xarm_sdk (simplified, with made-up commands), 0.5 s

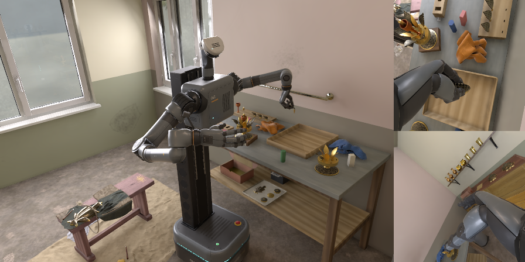R 440 -343 456, 20 98 -6, 98 -20 -2, 96, tips 17 -10 123, 28 100 125, 6 105 125, -18 104 121. L 263 617 225, 51 42 -75, 63 42 66, 0, tips 17 -39 123, 24 -54 124, 6 -51 125, -13 -42 57. Base. Camera 1043 -1225 933, -61 68 -41, 76 64 -7
right.set_servo_cartesian([439.6, -342.9, 456.1, -166.3, -86.3, 64.7])
right.set_gripper_position(850)
right.move_thumb(16.7, -10.4, 122.6)
right.move_index(28.4, 99.7, 125.5)
right.move_middle(5.6, 104.7, 124.9)
right.move_ring(-17.7, 104.3, 121.1)
left.set_servo_cartesian([262.9, 617.3, 225.0, 138.6, -3.0, 126.3])
left.set_gripper_position(0)
left.move_thumb(17.1, -39.4, 122.8)
left.move_index(24.1, -53.5, 123.9)
left.move_middle(5.6, -50.8, 124.6)
left.move_ring(-13.5, -42.1, 57.2)
base.move(0.0, 0.0, 0.0)

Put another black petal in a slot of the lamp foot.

right.set_servo_cartesian([439.7, -343.2, 456.0, -166.1, -86.4, 64.6])
right.move_thumb(16.9, -11.1, 122.1)
right.move_index(28.7, 104.1, 123.8)
right.move_ring(-18.0, 104.8, 121.1)
left.set_servo_cartesian([346.5, 564.8, 220.7, 139.6, -2.5, 96.2])
left.set_gripper_position(3)
left.move_thumb(19.9, -62.2, 112.6)
left.move_index(23.1, -41.9, 119.0)
left.move_middle(5.6, -38.7, 118.1)
left.move_ring(-13.2, -41.3, 57.7)
